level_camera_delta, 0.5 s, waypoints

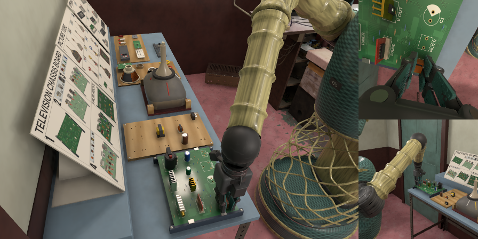R 142 619 367, -1 100 -1, 97 1 26, 15. Camera 658, 1 65 76, 100 -2 0

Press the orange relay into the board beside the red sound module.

R500503500500500500513
